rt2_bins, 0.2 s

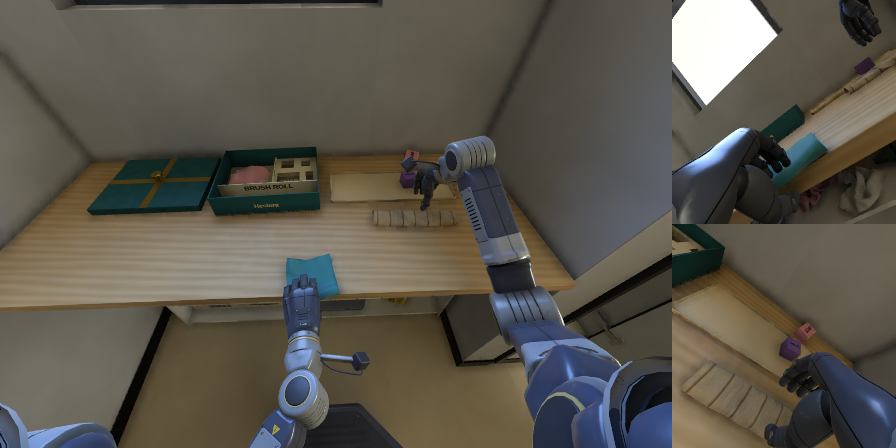R 628 -271 937, 0 0 -100, 100 -8 0, 50, tips 15 14 125, 21 79 125, 4 80 125, -13 79 122, -27 82 109. L 398 41 841, 64 4 -77, -77 -5 -64, 31, tips 15 -25 124, 21 -71 125, 4 -72 125, -13 -68 122, -28 -70 109. Base. Camera 112 -5 1414, 67 -4 -74, -5 -100 0

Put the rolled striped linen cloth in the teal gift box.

0 128 128 128 128 128 128 121 128 128 128 128 128 128 128 128 128 128 128 128 128 128 128 126 128 129 128 128 128 186 128 129 129 128 130 129 128 131 129 128 131 128 128 131 128 128 128 128
